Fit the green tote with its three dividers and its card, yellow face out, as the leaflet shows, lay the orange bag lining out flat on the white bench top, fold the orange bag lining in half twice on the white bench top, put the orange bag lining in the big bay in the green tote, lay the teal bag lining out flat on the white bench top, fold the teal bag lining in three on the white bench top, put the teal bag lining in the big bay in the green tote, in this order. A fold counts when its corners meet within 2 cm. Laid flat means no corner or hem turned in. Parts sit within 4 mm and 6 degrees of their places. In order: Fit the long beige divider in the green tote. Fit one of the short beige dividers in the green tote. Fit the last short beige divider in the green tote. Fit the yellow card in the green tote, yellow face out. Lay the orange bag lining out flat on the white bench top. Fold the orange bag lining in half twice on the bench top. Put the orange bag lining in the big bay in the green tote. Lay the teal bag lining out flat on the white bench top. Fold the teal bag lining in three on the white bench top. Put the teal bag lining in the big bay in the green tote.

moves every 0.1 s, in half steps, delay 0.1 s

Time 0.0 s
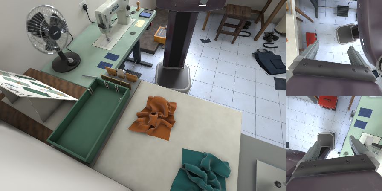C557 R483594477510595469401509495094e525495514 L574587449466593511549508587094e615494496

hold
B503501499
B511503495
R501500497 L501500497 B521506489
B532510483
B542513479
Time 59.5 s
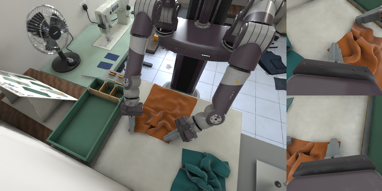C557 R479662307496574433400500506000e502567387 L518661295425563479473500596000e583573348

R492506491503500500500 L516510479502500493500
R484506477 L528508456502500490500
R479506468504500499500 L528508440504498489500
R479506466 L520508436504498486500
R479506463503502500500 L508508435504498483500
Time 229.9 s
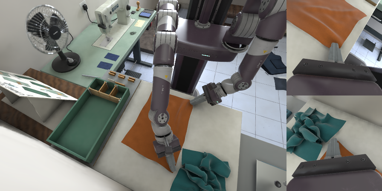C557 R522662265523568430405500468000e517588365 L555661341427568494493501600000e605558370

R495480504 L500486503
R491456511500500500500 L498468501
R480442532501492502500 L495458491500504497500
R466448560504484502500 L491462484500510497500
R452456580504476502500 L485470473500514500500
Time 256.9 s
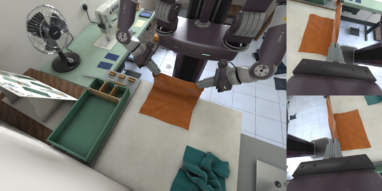C557 R513632369563572470458499409003e499530411 L558632349433570527538501592003e607538376

hold
hold
hold
hold
hold
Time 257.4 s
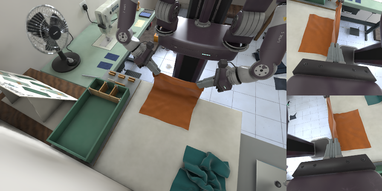C557 R513632369563572470458499409003e499530411 L558632349433570527538501592003e607538376

R487510475501500502500 L487508475
R473522447501500504500 L473518447501500502500
R469534432502500506500 L467530433501498502500
R472540435502500506500 L472536435
R475546445502500506500 L475542443500498503500
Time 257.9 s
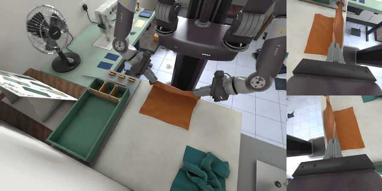C557 R507639356561575472458500409003e495538402 L552638337433569527538500592003e603546365

R479550453501500507500 L480548451500496503500
R482552460501500507500 L483554462
R486554468501500507500 L486554468498496501500
R489554475501500507500 L488552473498498504500
R490552479501500507500 L492550478
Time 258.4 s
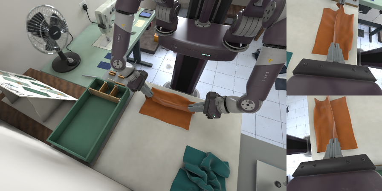C557 R502653346557578475459500409003e491550392 L547651326431567527536500593003e600559353

R493546482 L494546484498498501500
R495538488501502504500 L495538488
R499520496 L498522494
R500506500
R500500500498500501500
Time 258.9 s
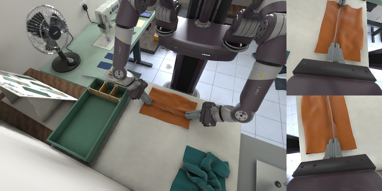C557 R501661343555580475459500409003e490556388 L546660323431567526536501593003e598566349

hold
R500498503
R500498503500500500510 L501498502500498500510
R499498498
R499500496 L501500502500500500500
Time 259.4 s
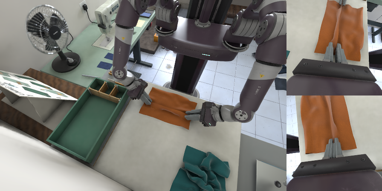C557 R501661343555580475459499409013e490556388 L546660323430567525535501594013e599566349

hold
hold
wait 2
L501500502
R500500500500500500511 L500500500500500500511
R499500498 L499500498
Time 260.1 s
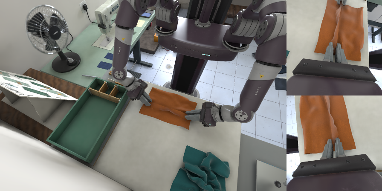C557 R500661342555580475459499409015e490556387 L546660323430567526535501594021e598566349

R499500496500500500520 L497500497500500500514
R498498494 L498500494
R495498491500500500511 L498498491500500500511
R495500488 L497498490
R495500488 L495498488
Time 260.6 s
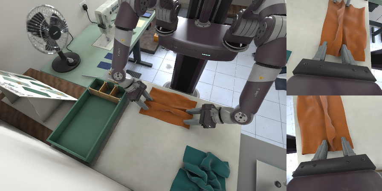C557 R499661340555580475459500409046e490558386 L545660321431567526535500594046e598568348

R497498490 L495498488
R497498490 L497498490
R498498494 L498498491
R497498497500500500503
hold
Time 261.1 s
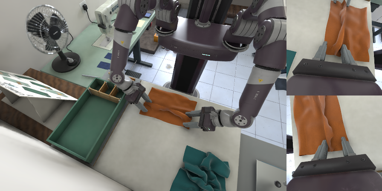C557 R498661338555580475459500409049e489559386 L544660318431567526535500594046e597569347

hold
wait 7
R501482502498502501497 L500484503
R504468505498508501483 L501470504498496501488
R508472506499526498500 L504472507498486501500
R511486509499544496485 L505486509500476500488
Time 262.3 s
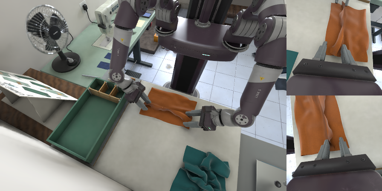C557 R498657338553580472455499411032e491554388 L544656318430567524533501594034e598565349

R511492509499552496500 L505496509500472500500
R509496511499550498500 L505500509500472500500
R506506510500532500500 L504506507
R502514506500512500500 L503512503500494500500
R500518500 L500516500
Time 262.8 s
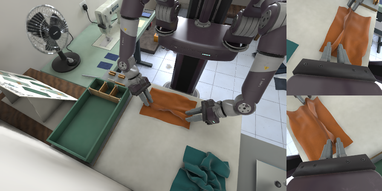C557 R501657340541579454426500433017e494550392 L545657320426567510514501599023e599562353

R500518500 L500516500
R503518503 L500516503
R503516503 L503514503
R501508502 L503508503
R501504502
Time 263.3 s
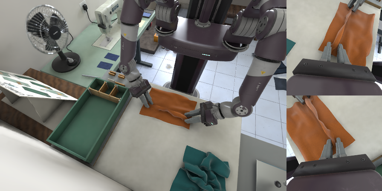C557 R501662340541579454426499433017e493553390 L545661320426567509513501599023e599565352

hold
hold
R501506502500500503500 L500504503497500500500
R501506502498500507509 L500504503494500500506
R499506498502500509500 L500504500
R496506495505500506510 L500504497500500500505
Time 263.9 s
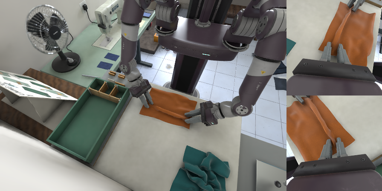C557 R500662340539579453426496433026e494553390 L545661320426567507513504599029e599565353

R494506492507500505500 L499504496
R494506492507500505508 L498504494500500497506
R492506491507500505500 L499504493
R492506494504500505509 L499504493500500500506
R491506492503500503500 L499504493500500500500
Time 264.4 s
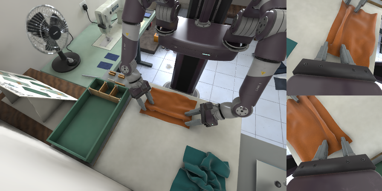C557 R499662338536583457426498433053e494553389 L545661318426567508513503599047e599566351

R492506494 L499504493499500498497
L499504496499500498500
hold
L499504498499500498496
L499504498499500498509
